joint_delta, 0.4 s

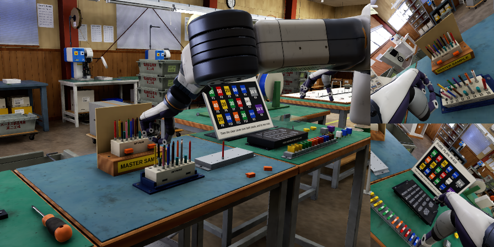R joints 10 139 -50 130 -36 3 155, 356 -471 209, 0 0 -100, 100 0 0, 96, tips 15 -12 123, 21 106 124, 4 106 125, -13 107 122, -28 104 102. L joints 85 65 -100 114 -137 57 -111, 567 287 124, 8 0 -100, -100 -5 -8, 0, tips 18 -37 105, 19 -53 107, 7 -45 63, -10 -42 56, -22 -42 50. Torso joints 698. Base. Camera -24 963 372, 58 -79 -20, -80 -59 2

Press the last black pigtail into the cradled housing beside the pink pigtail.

R499500500500500500500500 L485495497493482490511500t502486492i503513492m500501501r500501501l500500500 B500500500
